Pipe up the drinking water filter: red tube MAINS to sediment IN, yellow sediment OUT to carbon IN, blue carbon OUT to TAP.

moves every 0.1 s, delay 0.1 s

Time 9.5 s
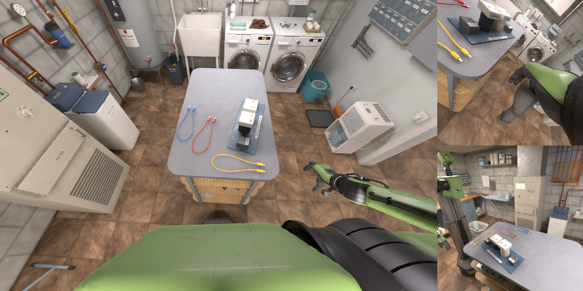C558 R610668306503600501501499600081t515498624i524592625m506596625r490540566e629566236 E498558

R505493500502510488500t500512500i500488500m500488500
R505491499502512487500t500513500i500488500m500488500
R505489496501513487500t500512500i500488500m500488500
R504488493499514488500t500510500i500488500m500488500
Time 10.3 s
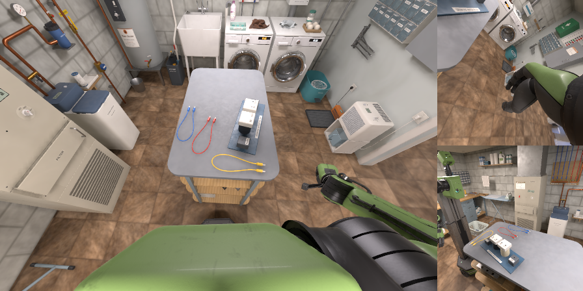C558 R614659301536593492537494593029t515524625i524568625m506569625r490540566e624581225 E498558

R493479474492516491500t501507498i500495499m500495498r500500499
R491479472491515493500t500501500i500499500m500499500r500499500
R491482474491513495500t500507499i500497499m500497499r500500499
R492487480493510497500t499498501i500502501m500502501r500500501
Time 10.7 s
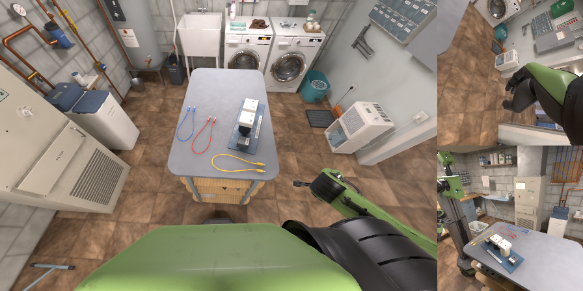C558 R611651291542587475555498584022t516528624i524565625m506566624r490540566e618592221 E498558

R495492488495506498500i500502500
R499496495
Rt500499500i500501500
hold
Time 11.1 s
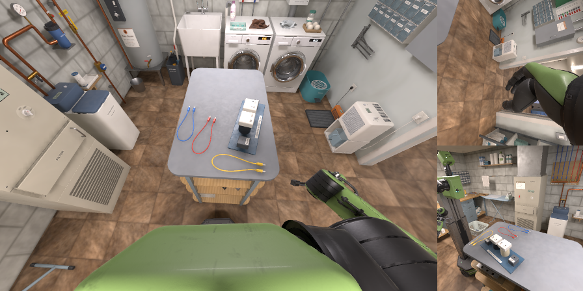C558 R609647285542584465562502578026t515526625i524567625m506567625r490540566e615598221 E498558

hold
B500500502
B500500509
B500500518
B500500527
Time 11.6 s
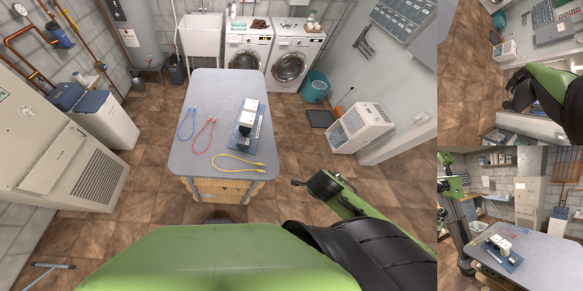C558 R609647285542584464562502578026t515526624i524568625m506567625r490540566e615598221 E498558

R499500501 B500500535
B500500544
B500500551
B500500558
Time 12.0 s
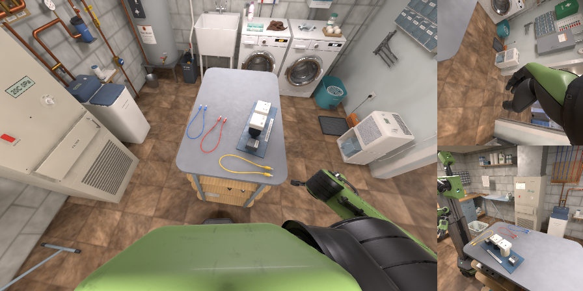C558 R609647285541584464562502578026t515526624i524568625m506567625r490540566e615598221 E498558

B500500564
R499500501 B500500569
B500500574
B500500578
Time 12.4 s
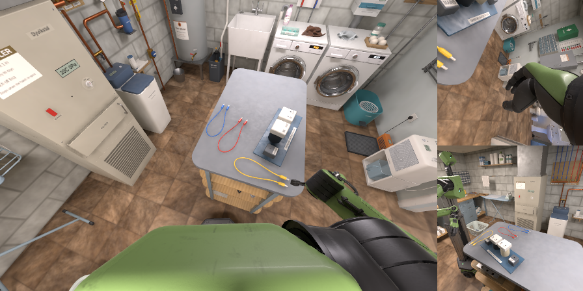C558 R609647285541584464562502578026t515526624i524568625m506567625r490540566e615598221 E498558

B500500581
B500500583
B500500584
B500500584
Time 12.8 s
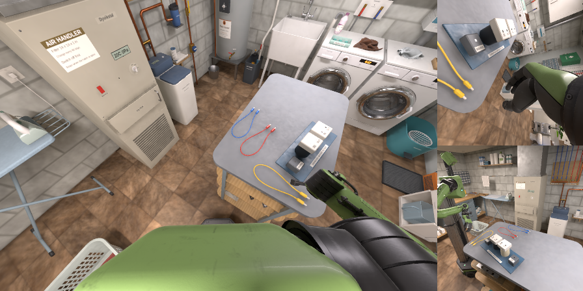C558 R609647285541584464562503578026t515526624i524568625m506568625r490540566e615598221 E498558

B500500583
B500500581
B500500578
B500500575
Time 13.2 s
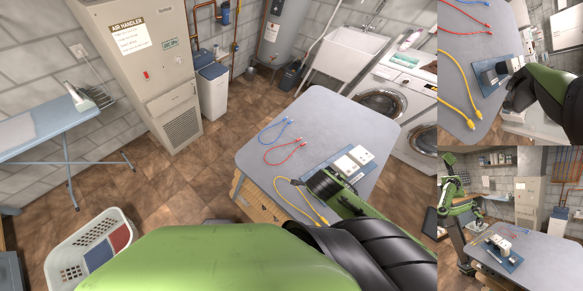C558 R609647285541584464562503578026t515526624i524568625m506568625r490540566e615598221 E498558

B500500569
B500500564
B500500558
B500500550
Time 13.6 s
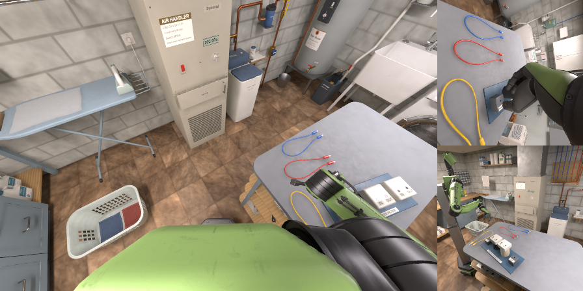C558 R609647285541584464562503578026t515526624i524568625m506568625r490540566e615598224 E498558

B500500543
R500500499 B500500535
B500500527
B500500518
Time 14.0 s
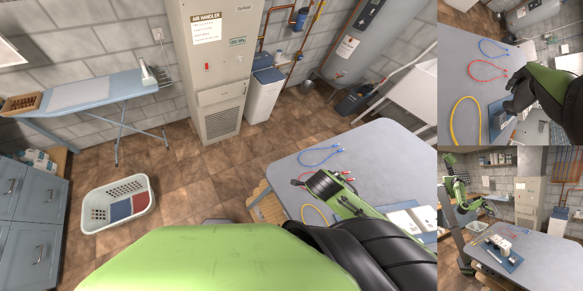C558 R609647285541584464562502578026t515526624i524568625m506568625r490540566e615598221 E498558

R500500499 B500500509
hold
hold
hold
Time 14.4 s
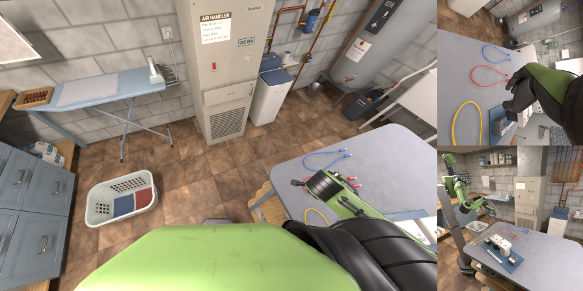C558 R609647284542584464562502578026t515526624i524568625m506568625r490540566e615598221 E498558

hold
hold
R500502500
R500507500e500508500
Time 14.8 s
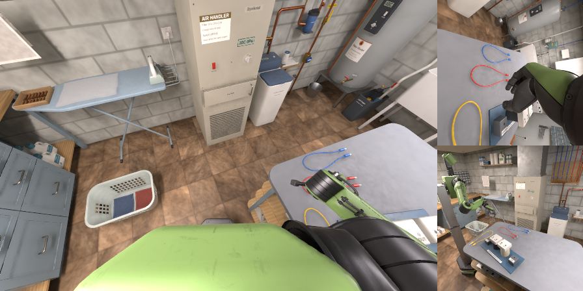C558 R609647284541584464562502578026t515526624i524568625m506568625r490540566e615598221 E498558

R499515500e500516500
R499522500e500522500
R499527500e499524499
R499528500e498525498
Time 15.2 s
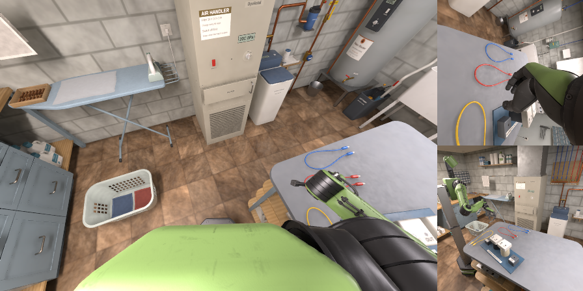C558 R609647284541584464562502578026t515526624i524568625m506568625r490540566e615598221 E498558

R499525500e499524499
R499523500e500523500
R499524501e499523500
R499524501e499523500
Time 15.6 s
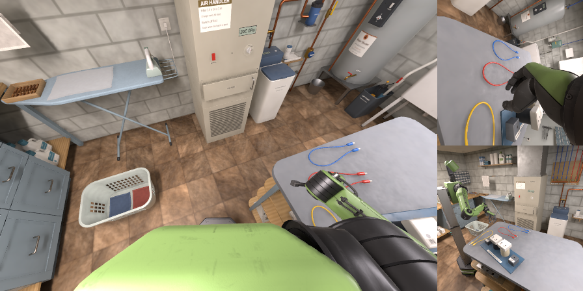C558 R609648284541584464562503578026t515526624i524568625m506568625r490540566e615597220 E498558

R499523500e500523500
R499520500e500522501
R499516500e501520502
R499509500e501512502
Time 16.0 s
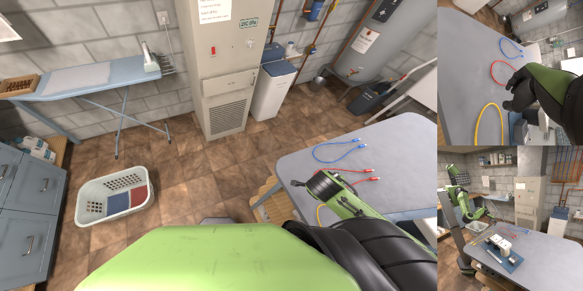C558 R609648284541584464562503578026t515526624i524568625m506568625r490540566e615597221 E498558

hold
hold
hold
R500500500
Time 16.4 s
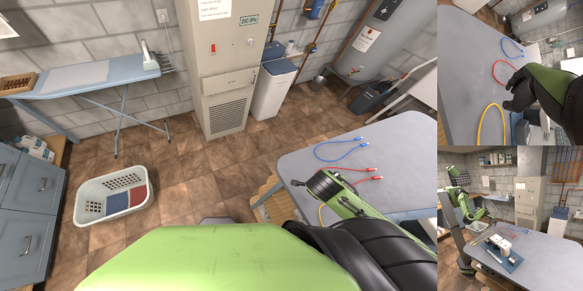C558 R609647284542584464562502578026t515526624i524568625m506568625r490540566e615598221 E498558

hold
E492499
E471495
E441489
E408483
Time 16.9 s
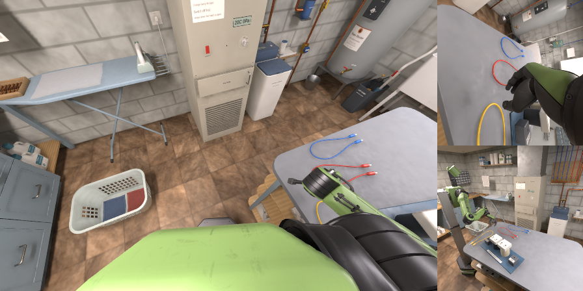C558 R607647288543584466560502580026t515526624i524568625m506568625r490540566e615598225 E497558

E379477
E357473
E346471
E346472
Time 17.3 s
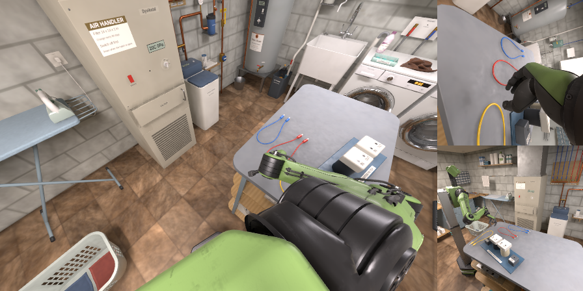C552 R564649333554584493510502599026t515526624i524568625m506568625r490540566e603599283 E466552

E356474
E377477
R500500500 E406482
E441489
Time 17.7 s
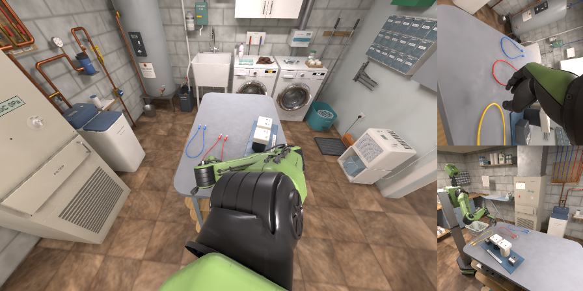C545 R496651349549584525452502588026t515526624i524568625m506568625r490540566e557602330 E431546

hold
hold
hold
hold
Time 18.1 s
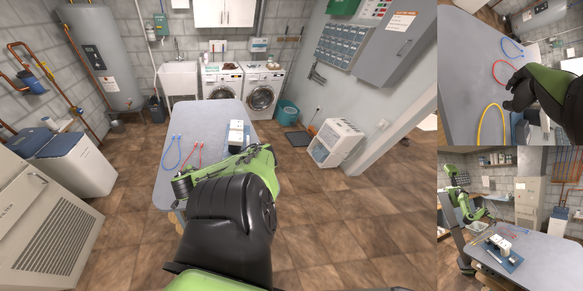C544 R479651347545584532440502580026t515526624i524568625m506568625r490540566e542602337 E423544

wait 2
R496501509501504502500
R491503521503510504500
R486505535505516508500
R483505547507521511500
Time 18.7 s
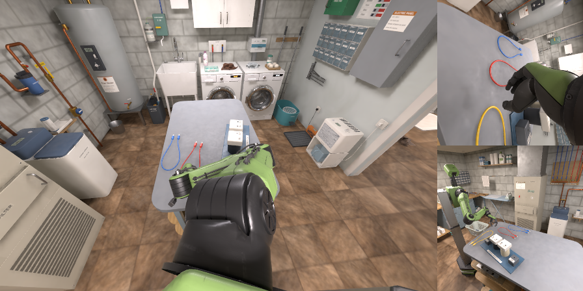C544 R476652351544584531445499583026t515526624i524568625m506568625r490540566e539603337 E423544

R482502554508525512500
R484500555508526513500
R488497555508526514500
R492496554508527514500
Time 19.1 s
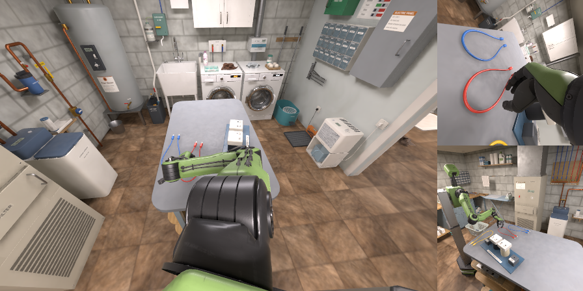C544 R469654371540588525478483596026t515526624i524568625m506568625r490540566e530607338 E423544

R495495551508527514500
R498494548508527514500
R501494545507527514500
R503494542507527514500
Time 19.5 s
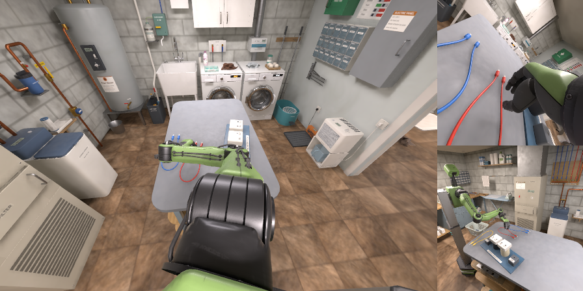C544 R466653391532592521516473595026t515526624i524568625m506568625r490540566e518608341 E423544

R506495538506527514500
R508495534506528513500
R510496530505528513500
R511498525504528512500
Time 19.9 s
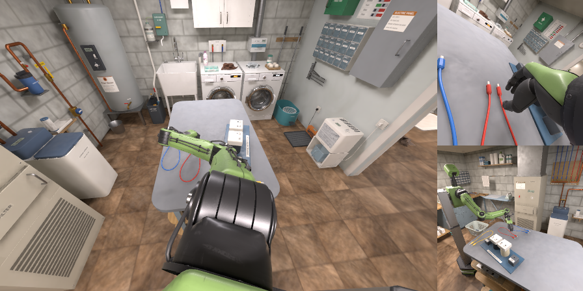C544 R467651409520596518562474574026t515526624i524568625m506568625r490540566e505607343 E423544

R512500519504528511500
R512502513503528511500
R511504508502528510500
R510505503501526509500
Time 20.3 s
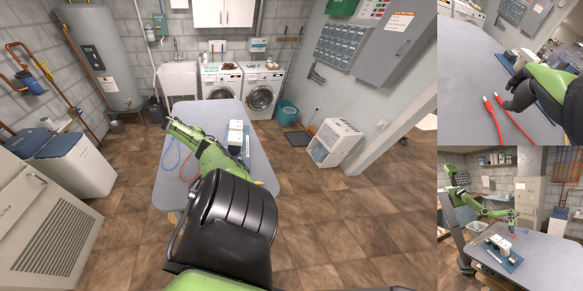C544 R472651418510598516590484540026t515526624i524568625m506568625r490540566e493602345 E423544

R507504499500520506500
R505503497500514504500
R503501497500507502500
hold
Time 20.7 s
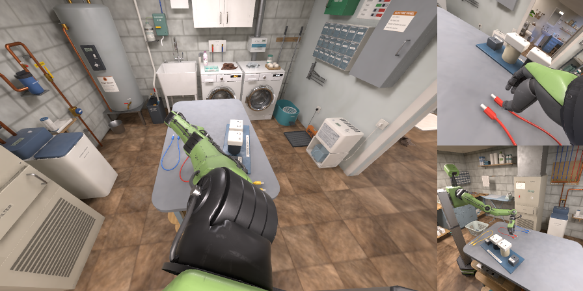C544 R475653419505599514599494510026t515526624i524568625m506568625r490540566e485596346 E423544

R500500499500500500500
hold
R500501500
R500505501500498500500
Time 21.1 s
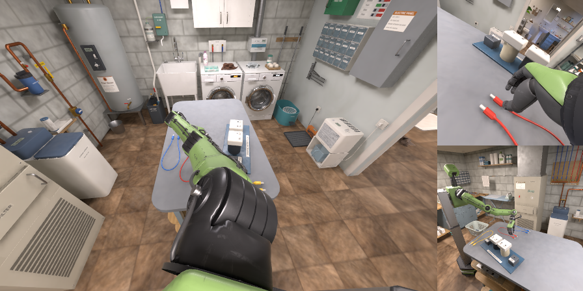C544 R475653418505599514599494508026t515526624i524568625m506568625r490540566e485595346 E423544

R500510502500497501500
R500516502501497501500
R500520501501498502500
R501519500501500502500
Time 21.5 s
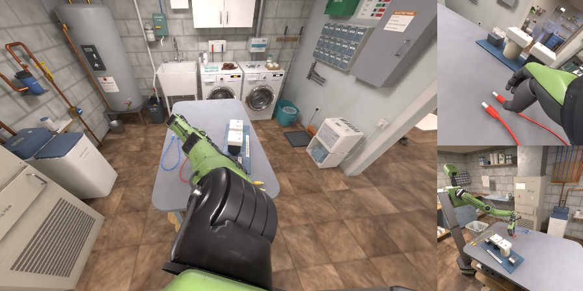C544 R475659419503599515599495512026t515526624i524568625m506568625r490540566e484596346 E423544

R500516499501500502500
R500512499501499502500
R500509500
R500507500501498501500
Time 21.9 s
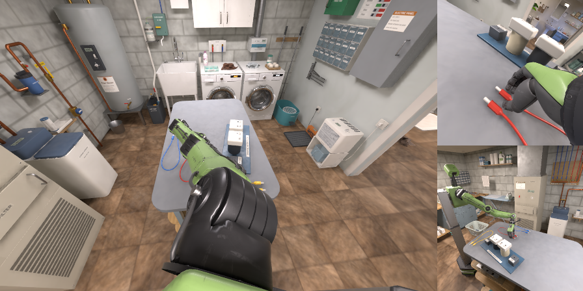C544 R475665419500599516599498513026t515526624i524568625m506568625r490540566e483597344 E423544

R500506500
hold
hold
Rt500505500i500496500m500497501
Ri500495500
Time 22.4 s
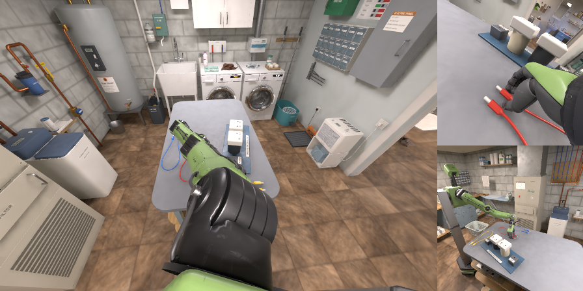C544 R475666420499599517599498514026t515526624i524568625m506567624r490540566e483598345 E423544

Rt500505500i500495500m500496501
Rt500505500i500495500m500496501
Rt500505500i500494500m500496501
R497505499t500499500i500499500m500495501
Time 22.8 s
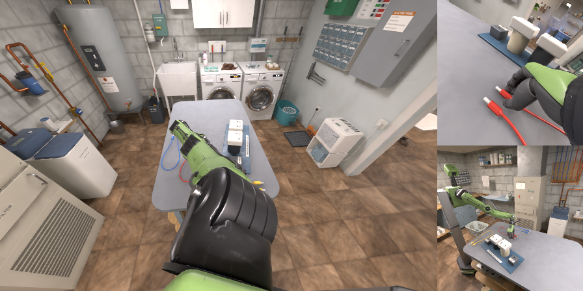C544 R475666420500599517599498514017t515531625i524562626m506564625r490540566e482598345 E423544

Rm500495500
Rm500495500
Rm500495500
Rm500495500
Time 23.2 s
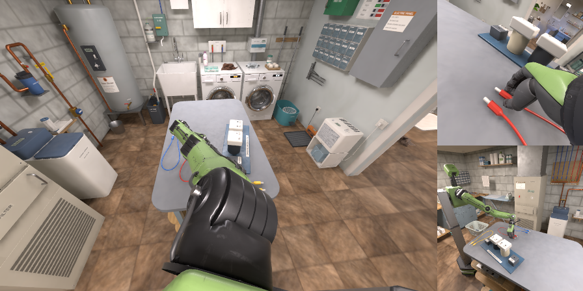C544 R475666420500599517599498514016t515530625i524562626m506561625r490540566e483598345 E423544

hold
R498505500t501506499i499496499m500499500
Rt501517495i499491497m499495498r500500497
Rt503527490i498487495m499490495
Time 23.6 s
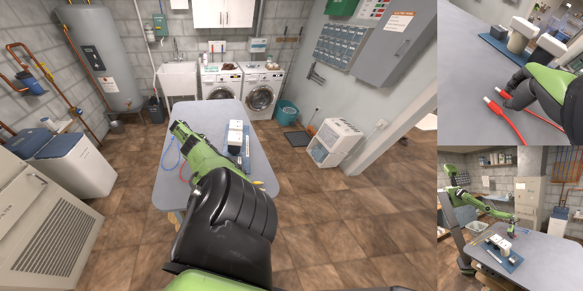C544 R475666420499599517599498514014t515530625i524561626m507557625r490540566e482598345 E423544

R499504500t503528488i498486494m499488494r500500497
R498500499t504526489i497487495m499487494r500500497
R498496499499501500500r500500497
R499491500499502499500t503522492i498488496m500489495r500500497
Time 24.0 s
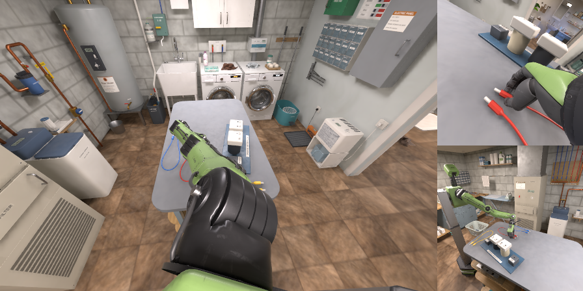C544 R475667419499599517599498514009t514534624i524559625m506557624r490540563e482598344 E423544

R500487500499501498500t503517494i499490497m500491496r500500497
R500483500499501498500
R500480500500501498500r500501497
R500483500500501498500
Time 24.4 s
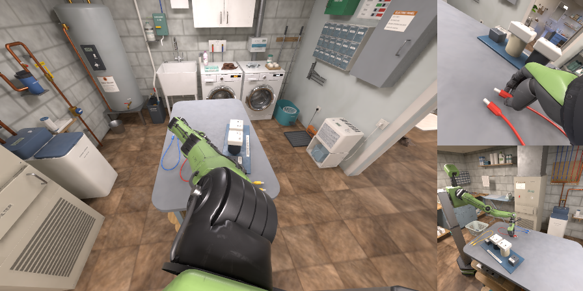C544 R475661419502599515599496512010t514533624i524559625m506558625r490540559e483597345 E423544

R500487499
R500491500499500499500r500501499
R500495500
hold
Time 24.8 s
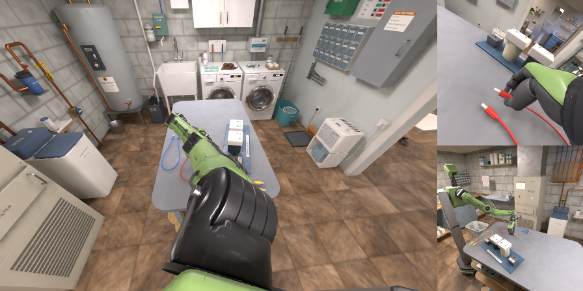C544 R475655419504599515599494511010t514534624i524559625m506557625r490541556e485596346 E423544

hold
hold
R506497501498497498500
R513494502496494495500
R522491504493491492500
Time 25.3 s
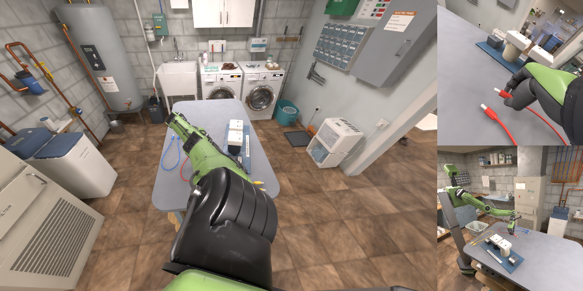C544 R476654419505599513599493513010t514534624i524559625m506557625r490542556e485596346 E423544

R528489504491488489500
R530485505489486487500
R528485504489487487500
R522487502491490490500
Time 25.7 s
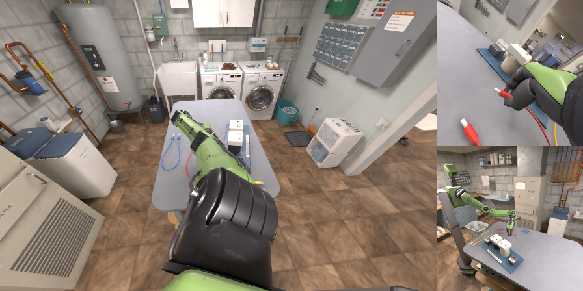C544 R487650421518598503593482531010t515533624i524559625m506557625r490542556e492596348 E423544

R515491501494493493500
R507495501497496496500
R502498499
R500499499
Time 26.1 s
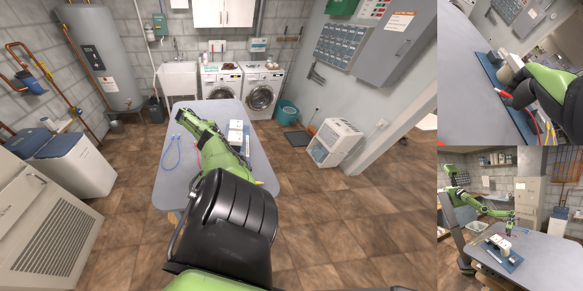C544 R494645421529596496587475543010t515534624i524559625m506557625r490542556e497595349 E423544

hold
B501500500
B509500496
B524500488
